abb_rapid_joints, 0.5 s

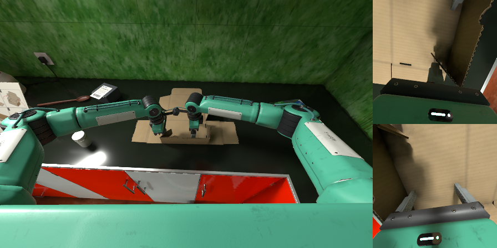R joints 68 20 -89 87 69 -82 -20, 581 -41 15, 0 0 -100, 100 -4 0, 100. L joints 68 36 -90 100 74 -72 -26, 547 108 31, 0 -17 -99, -100 3 0, 0. Torso joints 709. Base. Head 0 52. Camera 128 0 653, 62 0 -79, -1 -100 0
T_ROB_R: MoveAbsJ [67.6,20.5,-89.3,86.9,69.1,-82.0,-20.1], vmax, fine, tool0;
T_ROB_R: g_MoveTo 100.0;
T_ROB_L: MoveAbsJ [68.1,35.9,-90.0,100.5,74.1,-72.2,-26.4], vmax, fine, tool0;
T_ROB_L: g_MoveTo 0.0;
Set_torso [708.7];
Set_base [0.0,0.0,0.0];
Set_head [-0.3,51.9];

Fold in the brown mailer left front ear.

T_ROB_R: MoveAbsJ [67.1,20.4,-89.7,86.4,68.2,-81.1,-20.0], vmax, fine, tool0;
T_ROB_R: g_MoveTo 100.1;
T_ROB_L: MoveAbsJ [70.1,32.0,-89.9,100.0,75.0,-73.8,-23.2], vmax, fine, tool0;
T_ROB_L: g_MoveTo 0.4;
Set_torso [707.8];
